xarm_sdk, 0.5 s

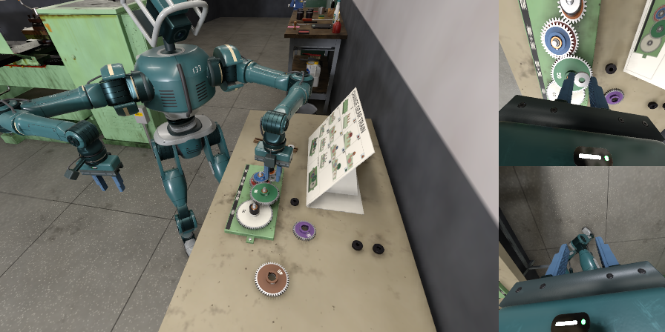R 310 -329 112, 0 0 -100, -52 -85 0, 50. L 514 161 112, 0 0 -100, 74 67 0, 27. Base. Camera 1025 -160 687, -68 32 -66, 44 90 -3
right.set_servo_cartesian([310.0, -329.4, 111.7, -180.0, -0.1, -31.4])
right.set_gripper_position(389)
left.set_servo_cartesian([514.0, 161.2, 111.8, -180.0, 0.1, 132.2])
left.set_gripper_position(208)
base.move(0.0, 0.0, 0.0)

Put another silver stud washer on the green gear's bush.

right.set_servo_cartesian([310.1, -330.0, 111.4, -180.0, -0.1, -31.4])
left.set_servo_cartesian([515.0, 146.7, 105.9, -180.0, 0.1, 134.9])
left.set_gripper_position(3)
base.move(0.0, -0.3, 0.1)
